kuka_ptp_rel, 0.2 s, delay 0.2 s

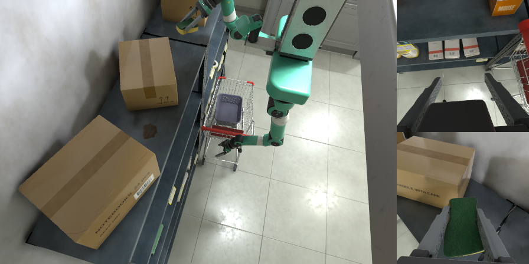R joints -9 104 59 -154 110 -9, 536 -15 1805, 63 51 -58, 63 -78 0, 47. L joints 0 -20 84 0 -35 0, 238 200 984, 48 0 -88, 0 -100 0, 80. Torso joints 632. Base. Camera 215 1031 2661, 10 -49 -87, -97 -26 3

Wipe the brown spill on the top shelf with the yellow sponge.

R: PTP_REL {A1 -0.28, A2 -0.30, A3 2.59, A4 0.33, A5 0.10, A6 1.00}
R: GRIP(45.0)
